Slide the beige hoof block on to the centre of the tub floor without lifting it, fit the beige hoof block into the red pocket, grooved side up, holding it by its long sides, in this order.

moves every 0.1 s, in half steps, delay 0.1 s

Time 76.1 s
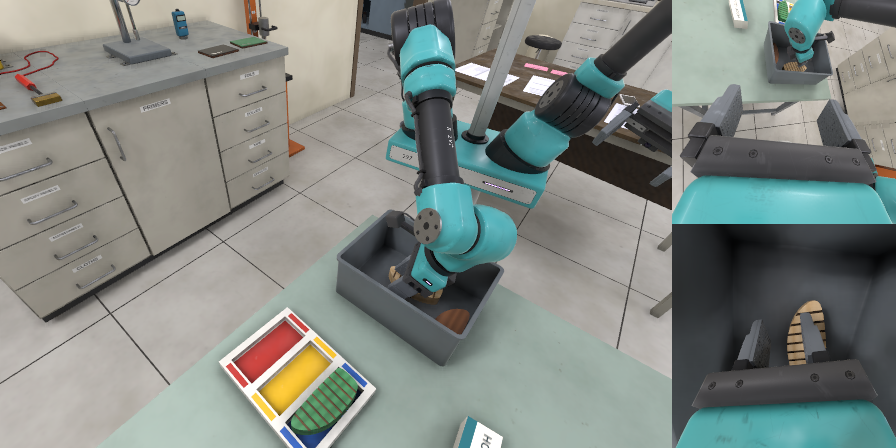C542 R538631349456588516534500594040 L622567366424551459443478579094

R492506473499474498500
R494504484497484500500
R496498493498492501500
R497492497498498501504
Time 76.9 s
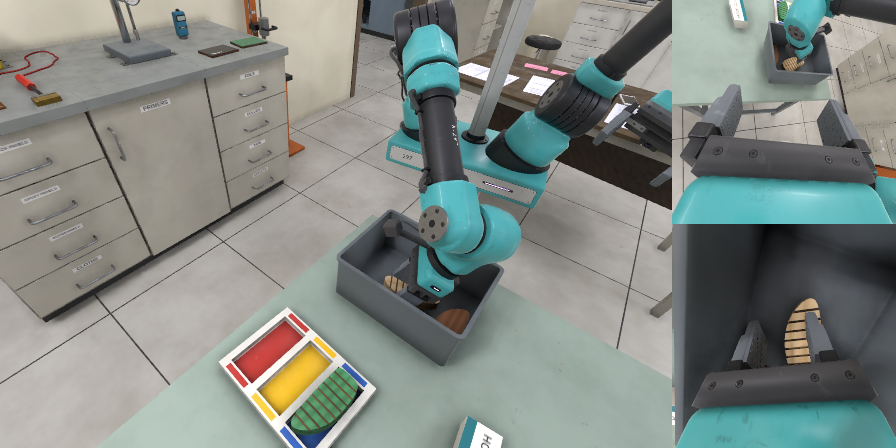C542 R538630346455589510523500597052 L622567366424551459443478579094

R523498514500504500500
R525500513500506500507
R518500508
R511500506500502500500
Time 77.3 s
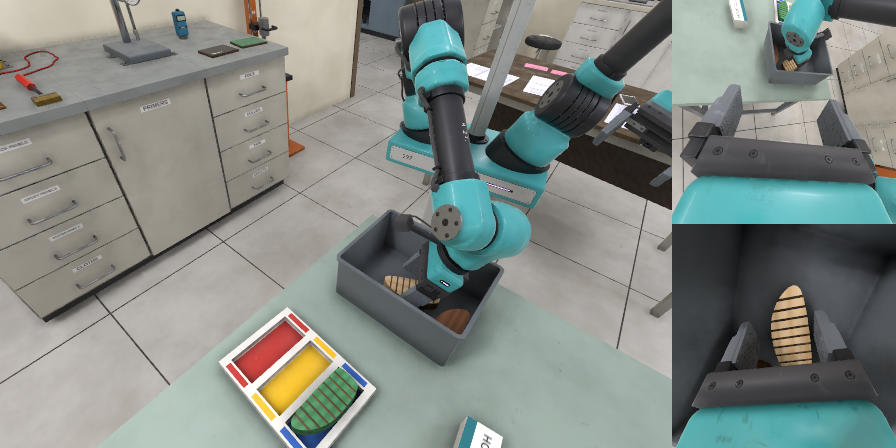C542 R543629349455589512526500597068 L622567366424551459443478579094

hold
hold
hold
R501510502
R503518500501498502500
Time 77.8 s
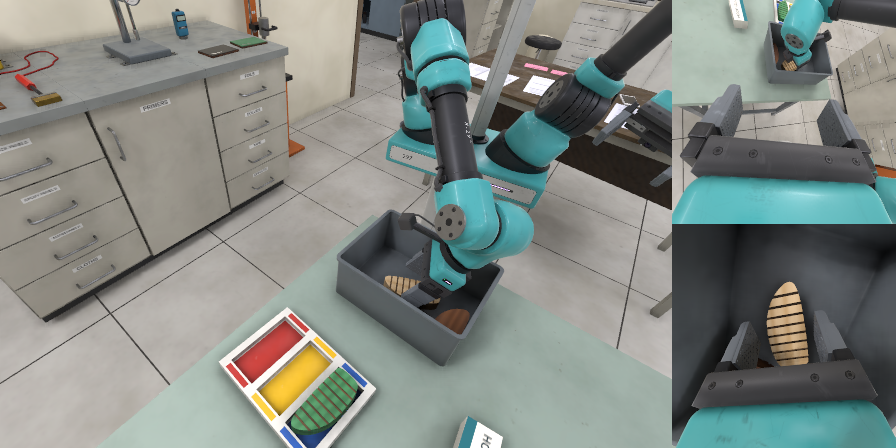C542 R544630349455589512526501596068 L622567366424551459443478579094

R503520500501496502500
R500514500
R500508500
hold
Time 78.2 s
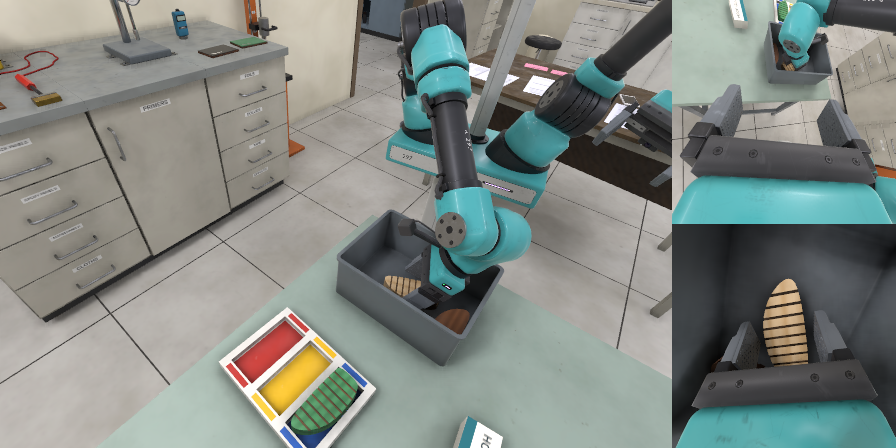C542 R544633350454588512525500597068 L622567366424551459443478579094

R500500500500500500460
R500500500500500500460
R500500500500500500460
R500500500500500500460
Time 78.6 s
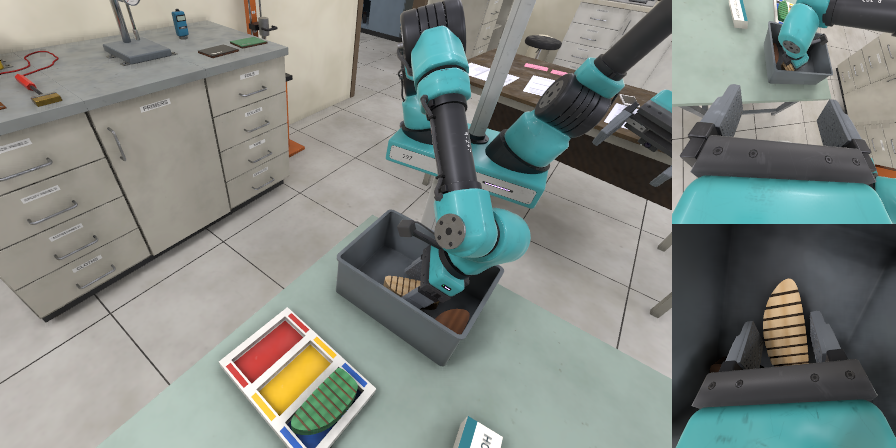C542 R544633350454588512525500597051 L622567366424551459443478579094

R500500500500500500490
R500500500500500500490
R500498500500500500490
R500488500500496500500
R500472500500494500500
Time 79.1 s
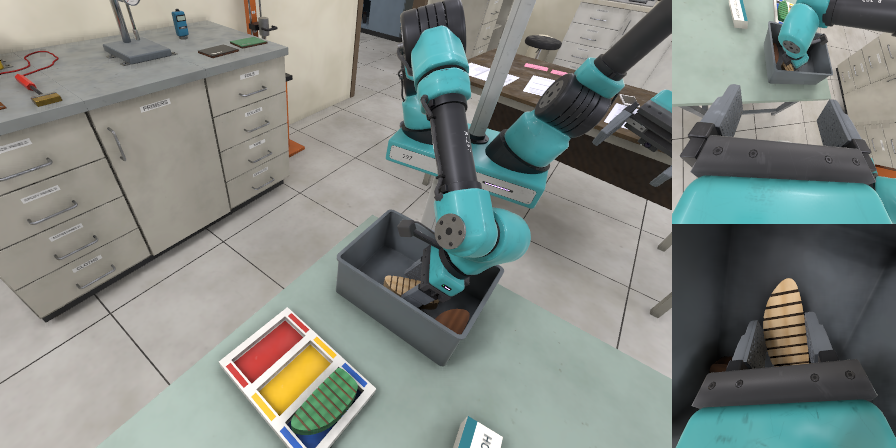C542 R544633350454588511524500597049 L622567366424551459443478579094

R500448497500488500500
R499424496500482500500
R496408495500476500500
R488406492502474499500
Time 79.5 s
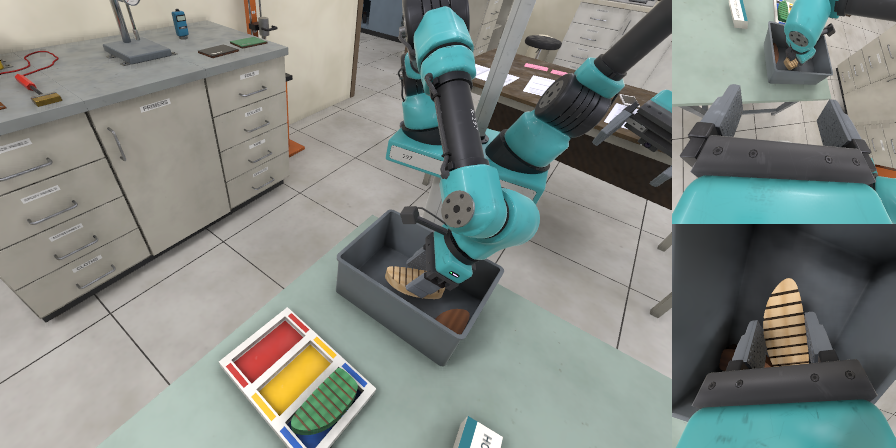C542 R544620349453588506513500599049 L622567366424551459443478579094

R466414482502470499500
R440434470500468500500
R418460463500468500500
R407484457499470498500
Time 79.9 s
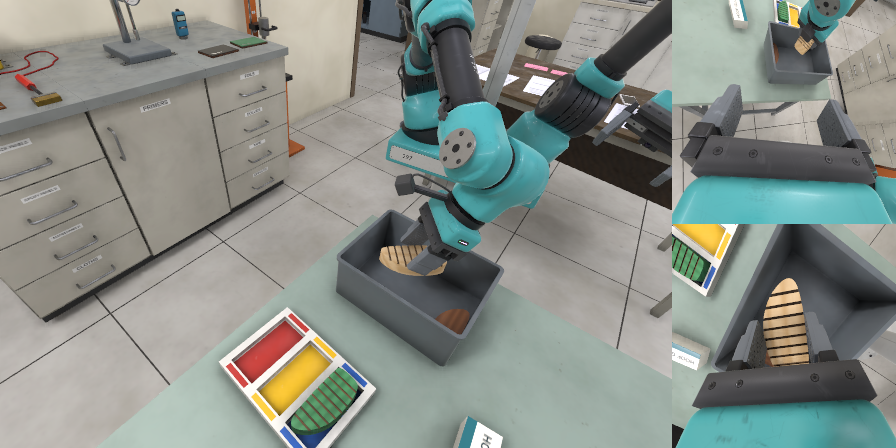C542 R534603344453588496490499600049 L622567366424551459443478579094

R398496453499472498500
R400500455498472501500
R398502453498470501500
R400502455497472500500
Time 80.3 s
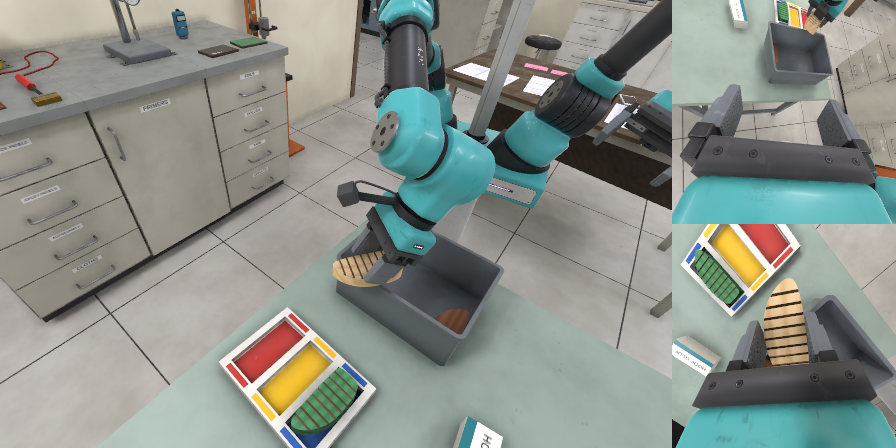C542 R513602335455588486468499595049 L622567366424551459443478579094

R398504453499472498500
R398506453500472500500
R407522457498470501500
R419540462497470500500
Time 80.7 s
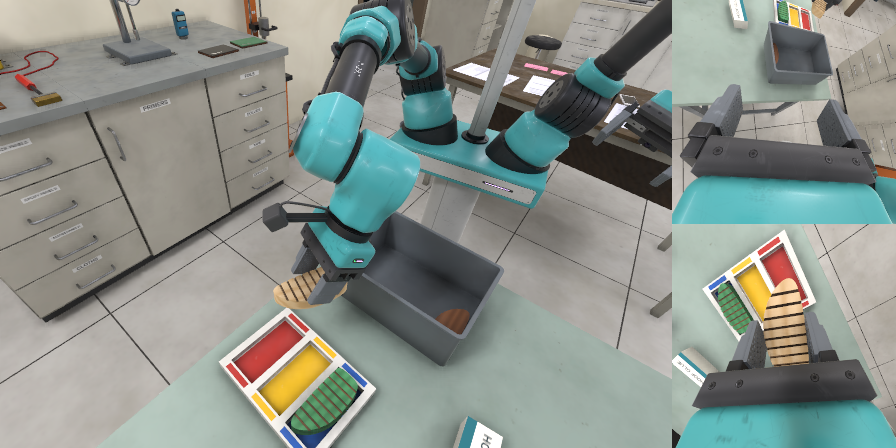C542 R491603324460589477449499586049 L622567366424551459443478579094

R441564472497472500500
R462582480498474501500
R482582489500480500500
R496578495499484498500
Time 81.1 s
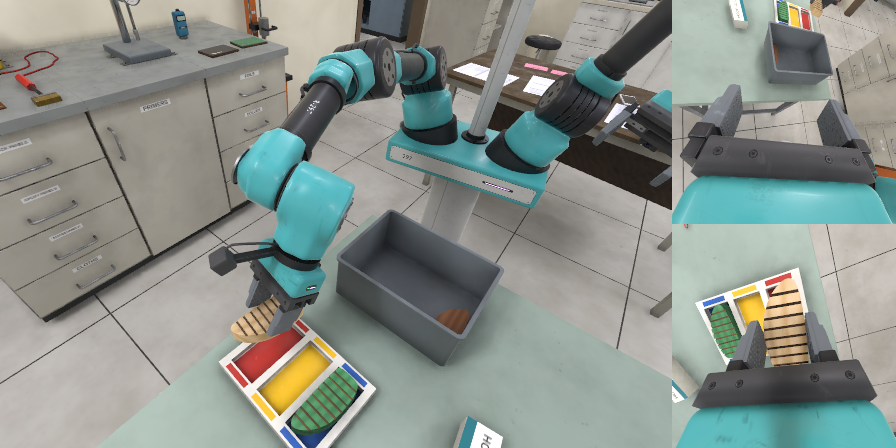C542 R479617319465588469432499574043 L622567366424551459443478579094

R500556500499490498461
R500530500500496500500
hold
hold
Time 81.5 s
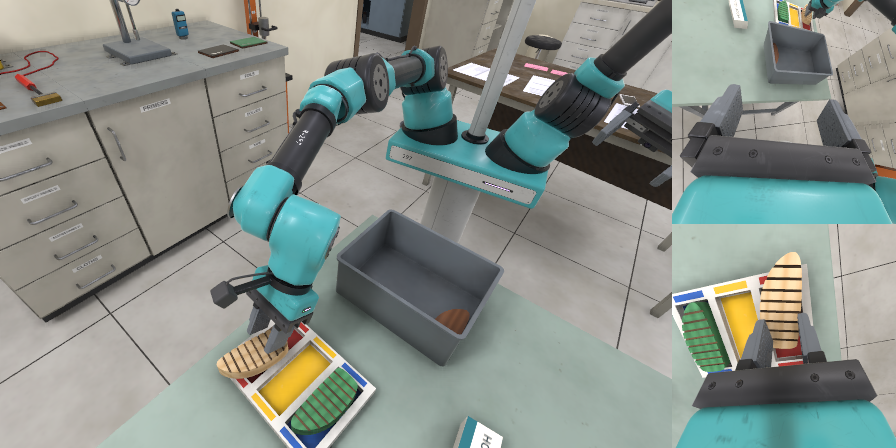C542 R479627319467588466428500569025 L622567366424551459443478579094

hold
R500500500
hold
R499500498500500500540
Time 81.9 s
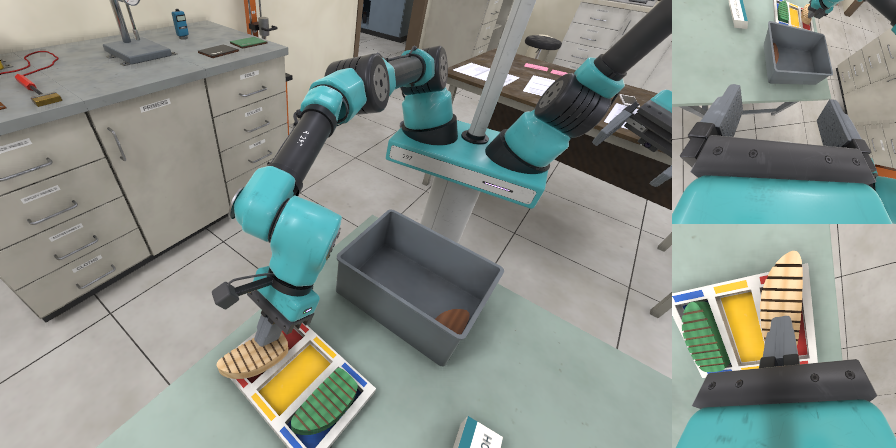C542 R479627319467588466428500569000 L622567366424551459443478579094

R497498497498504501540
R495496494495508504540
R490492488494512508540
R486494483492516509540
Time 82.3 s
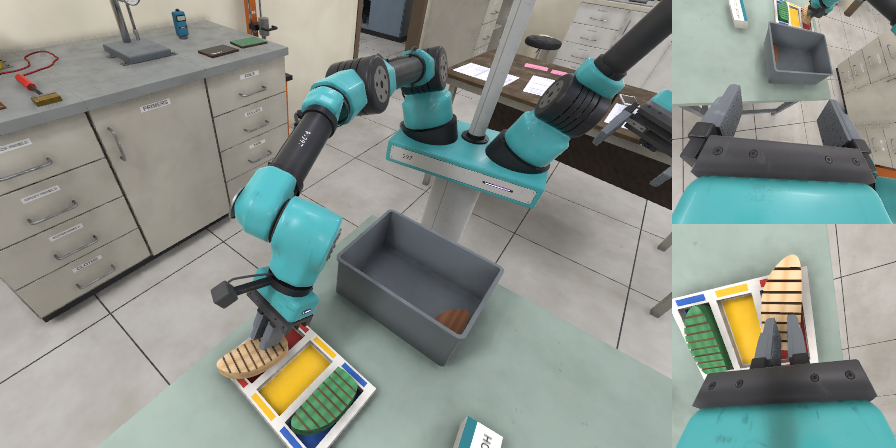C542 R478626318464587466431500572021 L622567366424551459443478579094

R486496483491518511540
R485496486492518509534
R490498488494514508500
R493504492497508505500
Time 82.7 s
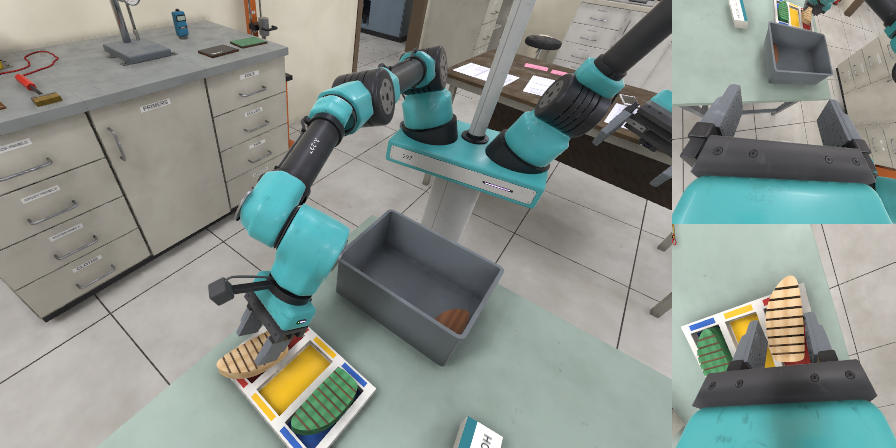C542 R475625314454582466441500580057 L622567366424551459443478579094

R497512497
R500520500
R500520500
R500514500
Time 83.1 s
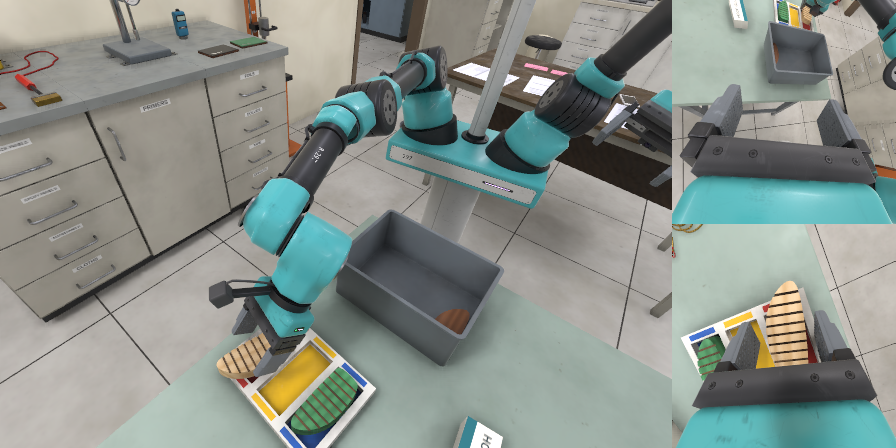C542 R474628314452581466443500582069 L622567366424551459443478579094

hold
hold
R499500498500500500460
R500500500500500500460
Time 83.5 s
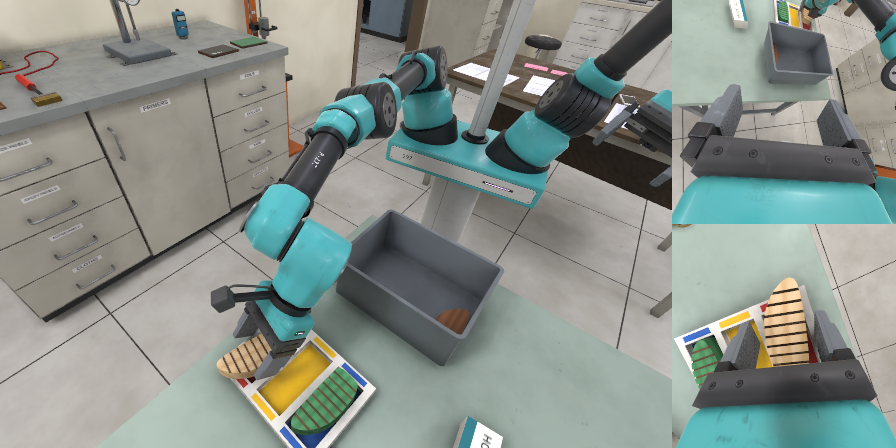C542 R474629314452581466443500582069 L622567366424551459443478579094

R500500500500500500460
R500498500500500500460
R500500500500500500490
R500500500500500500490
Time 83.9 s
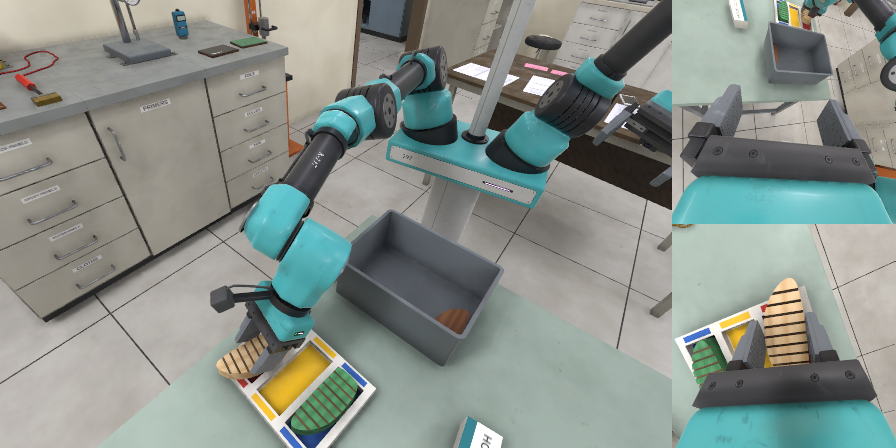C542 R474629314452581466443500582049 L622567366424551459443478579094

R500500500500500500490
R500496500
R500492500
R504488505500494500500
R510486512500486500500
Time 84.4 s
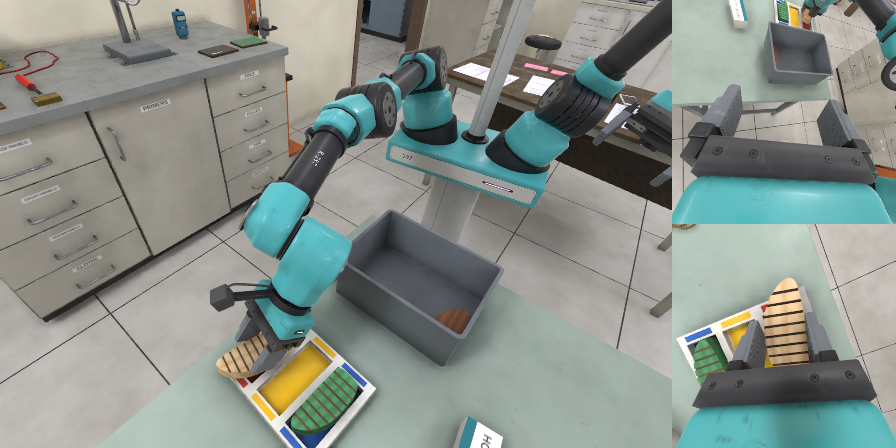C542 R475628314452581466441500581049 L622567366424551459443478579094

R517490520500480500500
R521498524499476498500
R518500521499480498500
R510500515502486499500
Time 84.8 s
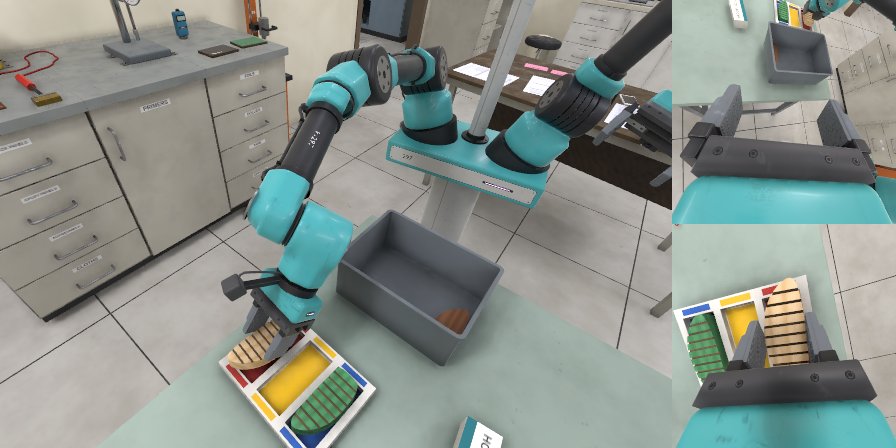C542 R478627318458580458429500571049 L622567366424551459443478579094

R507502508502492499500
hold
R500498500
hold
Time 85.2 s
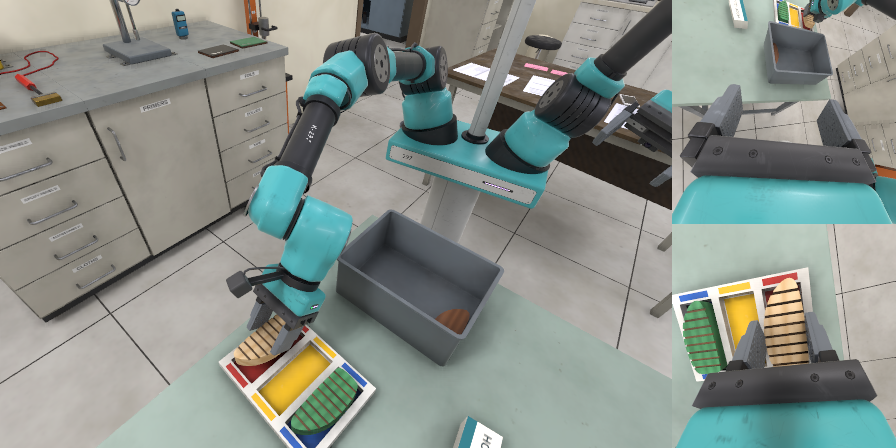C542 R479627319460581457427500568049 L622567366424551459443478579094

hold
R500504500498500501500
R500508500
R500510500
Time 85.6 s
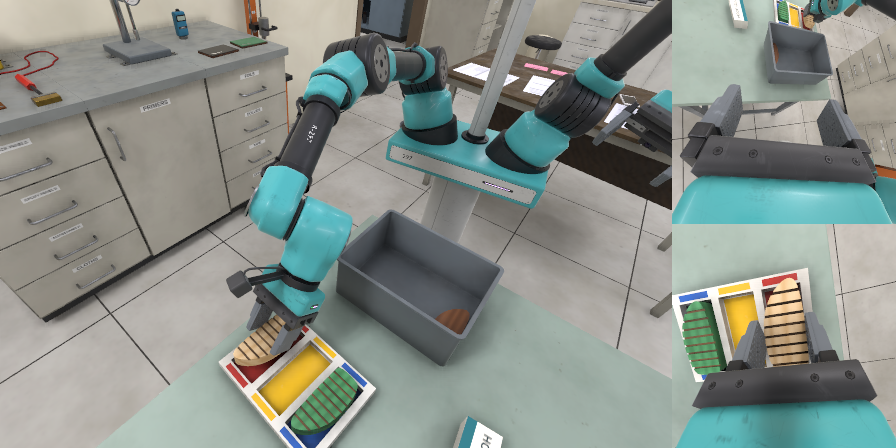C542 R479628319460581457427500568049 L622567366424551459443478579094

R500510500
R500510500
R500512500
R500512500
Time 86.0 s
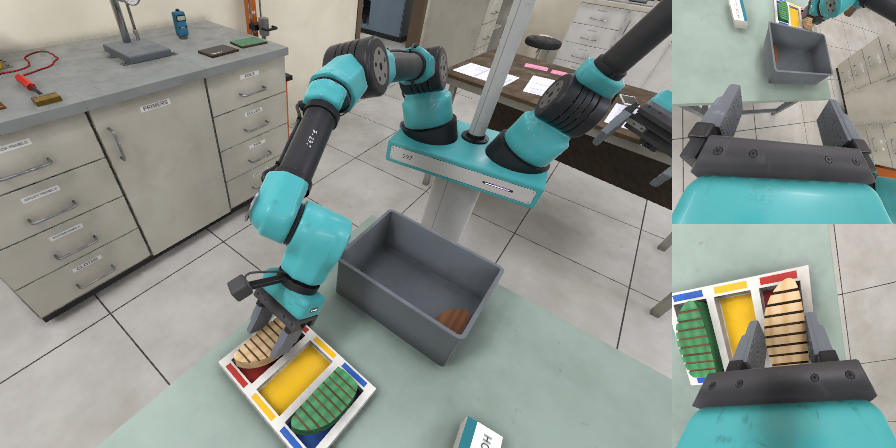C542 R479630319460580456427500568049 L622567366424551459443478579094

R500510500
R500508500
R500508500
hold
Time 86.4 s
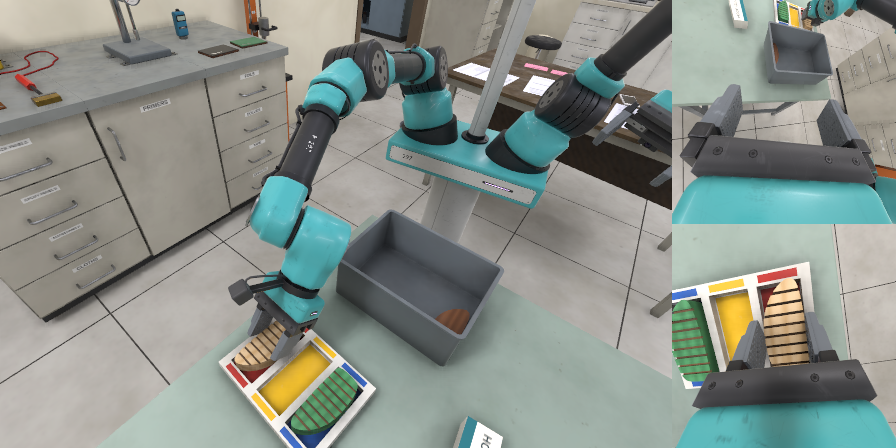C542 R479632319460581457427500568049 L622567366424551459443478579094

R500500500
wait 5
R500500500500500500510
hold
R500500500498502501500
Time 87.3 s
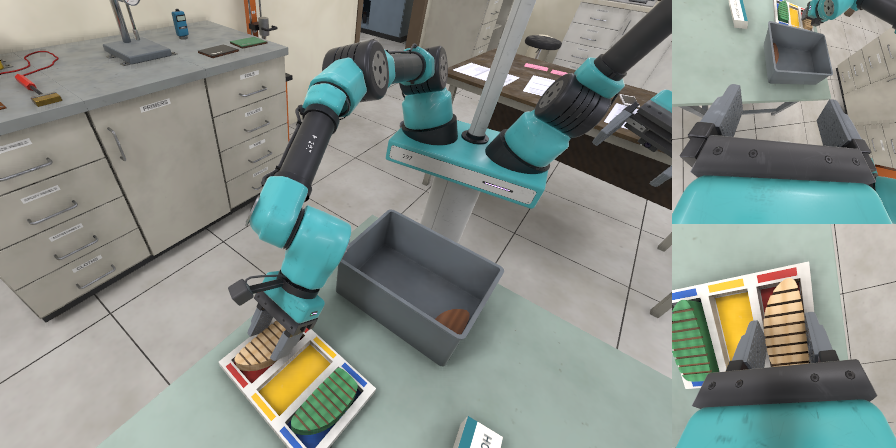C542 R479632319460581457427500568056 L622567366424551459443478579094

hold
R500500500500500500500
R500494500
R500484500500500500504
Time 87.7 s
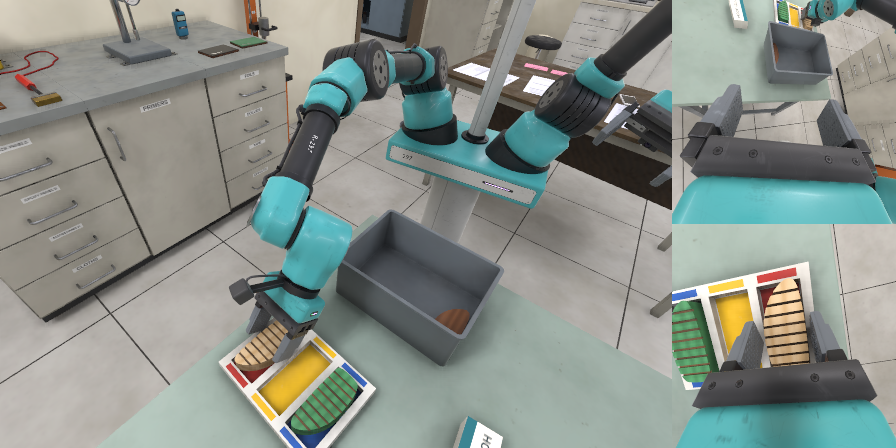C542 R479632319459580457427500569059 L622567366424551459443478579094

R501462502
R502444506500500500514
R507432515
R511430525500500500517
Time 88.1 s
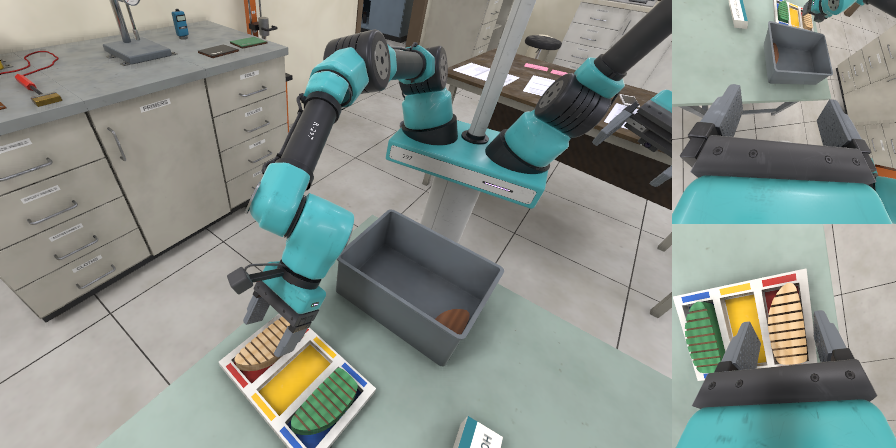C542 R480622320459580456427500569076 L622567366424551459443478579094

R513428531
R515434532502500499509
R512448526
R507466518500500500500
